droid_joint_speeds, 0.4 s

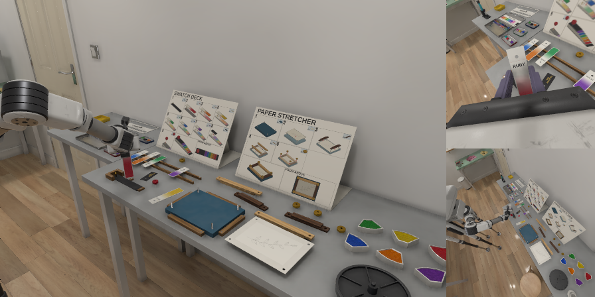R joints 65 119 -117 122 21 28 -115, 681 92 161, 20 85 -49, 97 -23 0, 33. Torso joints 637. Base. Camera 428 -1149 680, 44 80 -41, 87 -50 -3

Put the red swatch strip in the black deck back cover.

[-0.40, 0.16, -0.02, -0.16, -0.91, 0.16, 0.84, 1.00, 0.001, 0.000, 0.000, 0.000]
